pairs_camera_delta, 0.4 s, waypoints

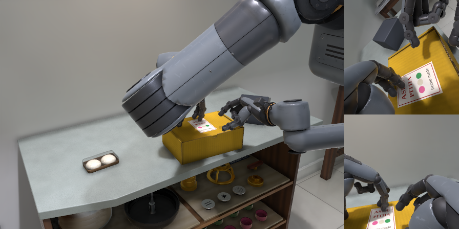R 163 19 936, -70 51 50, 5 -66 75, 25, tips 17 18 124, 26 75 125, 6 43 75, -13 40 67. L 54 16 991, -15 87 48, -71 24 -67, 69, tips 17 -5 124, 28 -92 125, 6 -88 125, -13 -40 67. Base. Camera 522, -2 -91 -41

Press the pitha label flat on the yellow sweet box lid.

R: position x=+56 y=-35 z=-3 rotation rx=+10.6 ry=+1.6 rz=-11.3 grip=+29 thumb thumb_x=+0 thumb_y=-20 thumb_z=+0 index index_x=+1 index_y=+19 index_z=+0 middle middle_x=+0 middle_y=+0 middle_z=+0 ring ring_x=+0 ring_y=+0 ring_z=-1 | L: position x=+9 y=+4 z=-18 rotation rx=-0.4 ry=-0.3 rz=+0.7 grip=-1 thumb thumb_x=+0 thumb_y=+0 thumb_z=+0 index index_x=-1 index_y=+4 index_z=+0 middle middle_x=+0 middle_y=+0 middle_z=+0 ring ring_x=+0 ring_y=+0 ring_z=+0 | base forward=+0 left=+0 turn_left=+0.0
